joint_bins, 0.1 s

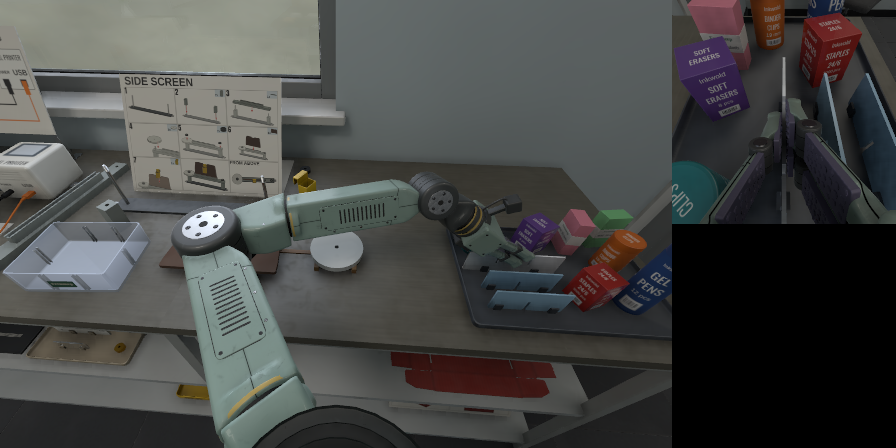R joints -36 87 88 117 73 40 22, 618 -364 57, -6 -82 -57, -100 7 0, 2. Torso joints 555. Base. Head 0 44. Camera 238 0 509, 72 0 -69, 0 -100 0

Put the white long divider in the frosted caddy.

128 130 125 128 126 130 127 1 128 128 128 128 128 128
